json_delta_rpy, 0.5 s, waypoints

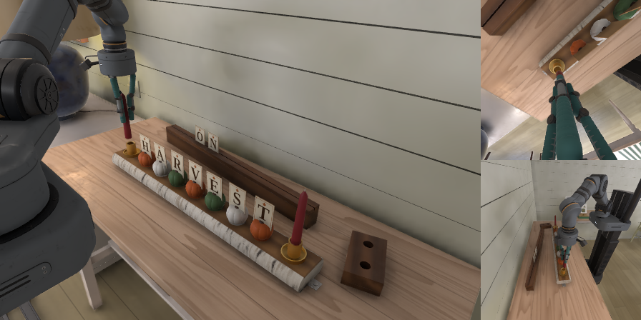R 495 439 181, 0 0 -100, 2 -100 0, 18. Base. Camera 22 -456 570, 66 57 -49, 67 -74 3

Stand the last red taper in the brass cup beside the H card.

{"arm": {"position": {"x": 4.5, "y": 0.8, "z": -16.7}, "rotation": {"roll": 0.0, "pitch": 0.0, "yaw": -0.1}, "grip": 0.08}, "base": {"forward": 0.0, "left": 0.2, "turn_left": 0.0}}
